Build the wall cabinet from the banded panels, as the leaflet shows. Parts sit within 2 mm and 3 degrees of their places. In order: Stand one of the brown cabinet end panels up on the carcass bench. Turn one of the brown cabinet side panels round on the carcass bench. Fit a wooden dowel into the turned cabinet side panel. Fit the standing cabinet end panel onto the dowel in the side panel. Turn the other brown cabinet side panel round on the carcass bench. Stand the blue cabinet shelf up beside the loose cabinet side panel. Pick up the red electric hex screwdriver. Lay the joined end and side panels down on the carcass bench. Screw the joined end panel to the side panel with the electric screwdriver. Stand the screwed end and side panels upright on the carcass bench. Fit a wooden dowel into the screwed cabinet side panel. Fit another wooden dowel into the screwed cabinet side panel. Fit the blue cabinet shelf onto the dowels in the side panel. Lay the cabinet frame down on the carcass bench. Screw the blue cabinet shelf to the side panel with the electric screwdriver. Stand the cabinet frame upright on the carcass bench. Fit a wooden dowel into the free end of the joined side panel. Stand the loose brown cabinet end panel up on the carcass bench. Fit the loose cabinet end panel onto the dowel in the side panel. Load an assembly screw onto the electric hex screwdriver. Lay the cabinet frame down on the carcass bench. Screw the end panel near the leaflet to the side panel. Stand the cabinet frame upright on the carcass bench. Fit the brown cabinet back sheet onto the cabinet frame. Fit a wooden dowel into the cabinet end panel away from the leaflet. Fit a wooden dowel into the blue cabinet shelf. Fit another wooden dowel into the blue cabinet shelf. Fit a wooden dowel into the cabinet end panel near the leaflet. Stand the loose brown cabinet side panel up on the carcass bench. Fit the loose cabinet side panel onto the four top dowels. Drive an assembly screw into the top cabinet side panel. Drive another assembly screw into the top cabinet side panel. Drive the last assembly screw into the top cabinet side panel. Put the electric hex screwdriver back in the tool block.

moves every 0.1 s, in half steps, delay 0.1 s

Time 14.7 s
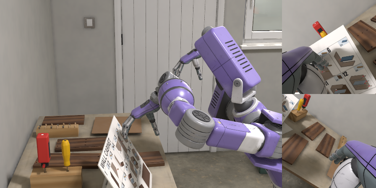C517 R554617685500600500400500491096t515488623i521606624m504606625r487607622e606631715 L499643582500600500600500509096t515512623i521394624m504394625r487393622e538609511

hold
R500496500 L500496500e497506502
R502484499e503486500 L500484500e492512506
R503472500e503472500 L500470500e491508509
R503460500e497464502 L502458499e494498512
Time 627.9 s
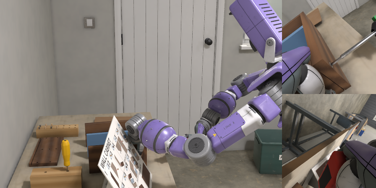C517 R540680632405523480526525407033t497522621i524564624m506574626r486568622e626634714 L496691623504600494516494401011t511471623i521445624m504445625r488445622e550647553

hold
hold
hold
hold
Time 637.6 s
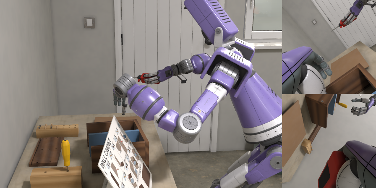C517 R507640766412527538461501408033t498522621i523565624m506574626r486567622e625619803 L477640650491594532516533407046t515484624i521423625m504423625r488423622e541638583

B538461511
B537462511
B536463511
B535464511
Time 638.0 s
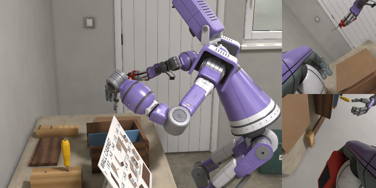C517 R493640784410527535464501407033t498522621i523565624m506574626r486567622e610619825 L467640667490594532520533408046t515484624i521423625m504423625r488423622e534638601

B534464511
B533466510
B532467509
B530468509
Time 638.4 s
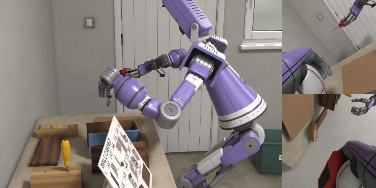C517 R480640799409527532467501406033t498522621i523565624m506574626r486567622e595619844 L458640681489594532523533408046t515484624i521423625m504423625r488423622e526638618

B528471509
B527472508
B525474507
B523476507
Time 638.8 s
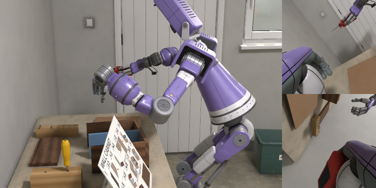C517 R469640811408527530469501405033t498522621i523565624m506574626r486567622e582619860 L450640693488594531525533409046t515484624i521423625m504423625r488423622e520638632

B521478507
B519480506
B517483505
B514486504
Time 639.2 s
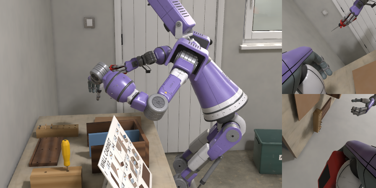C517 R461640820408527528471501404033t498522621i523565624m506574626r486567622e572619872 L444640701488594531527533410046t515484624i521423625m504423625r488423622e515638642

B511488503
B509491503
B506493502
B504496501
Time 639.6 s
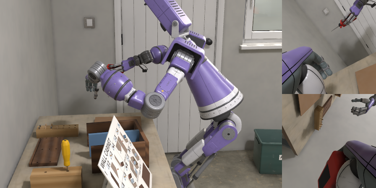C517 R456640824408527527472501404033t498522621i523565624m506574626r486567622e567619878 L441640706487594531528533410046t515484624i521423625m504423625r488423622e512638648

hold
hold
hold
hold
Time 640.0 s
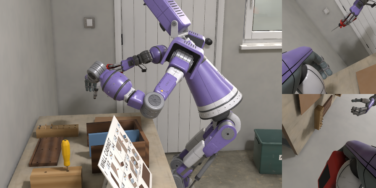C517 R456640825408527527472501404033t498522621i523565624m506574626r486567622e566619879 L440640706487594531528533410046t515484624i521423625m504423625r488423622e511638649

hold
E502500
E516500
E540500
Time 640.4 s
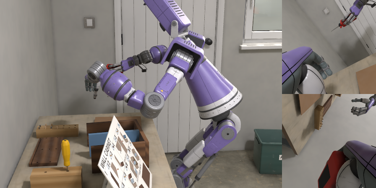C517 R456640825408527527472501404033t498522621i523565624m506574626r486567622e566619879 L440640706487594531528533410046t515484624i521423625m504423625r488423622e511638649

E570500
E601500
E627499
E646499
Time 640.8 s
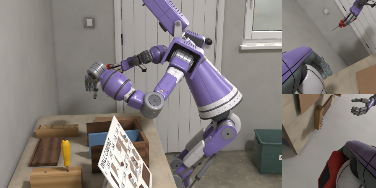C517 R456640825408527527472501404033t498522621i523565624m506574626r486567622e566619879 L440640706487594531528533410046t515484624i521423625m504423625r488423622e511638649

E658499
E659500
E653500
E638500
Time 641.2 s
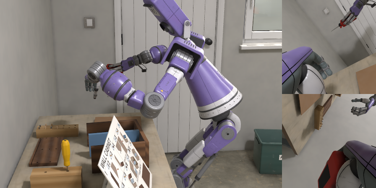C517 R456640825408527527472501404033t498522621i523565624m506574626r486567622e566619879 L440640706487594531528533410046t515484624i521423625m504423625r488423622e511638649

E615500
E586500
E553500
hold
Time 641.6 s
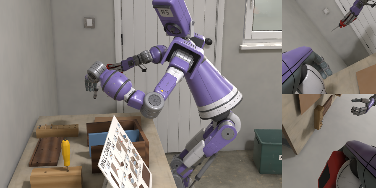C517 R456640825408527527472501404033t498522621i523565624m506574626r486567622e566619879 L440640706487594531528533410046t515484624i521423625m504423625r488423622e511638649

hold
hold
hold
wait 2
R499484510498508501500t510548479i497477490m498482494r503492498 L504504479497500502500
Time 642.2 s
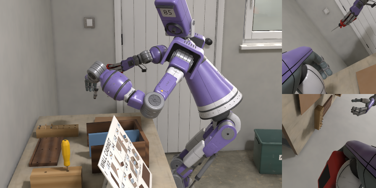C517 R456640825408527527472501404033t498522621i523565624m506574626r486567622e566619879 L440640706487594531528533410046t515484624i521423625m504423625r488423622e511638649

R497468523496516500500 L509510454490502503500
R496454534494524501500 L514516426487502505500
R496444541492530502500 L517522408483502507500
R495440544492532502500 L519524398481502506500
